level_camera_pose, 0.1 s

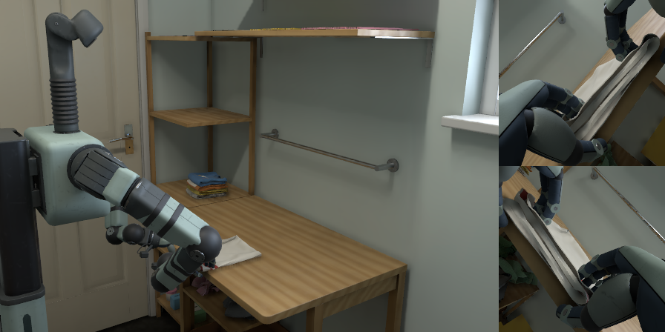R -139 725 1445, 28 83 47, 47 -55 69, 31, tips 13 18 104, 18 61 105, 3 62 106, -11 61 102. L -201 724 1537, 56 83 9, -80 56 -20, 30, tips 12 -18 104, 18 -61 105, 3 -61 105, -11 -61 102. Base. Camera 726, 0 25 97, 100 -1 0
R465681611528583547547445569031t500500500i500500500m500500500r500500500 L450681634556583509420556480030t500500500i500500500m500500500r500500500 B500500500

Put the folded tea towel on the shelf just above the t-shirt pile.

R465681611530583548547444568029i500499500m500499500r500497500 L449681634557582510421558481029t500499501i499501500m500501500r500502500
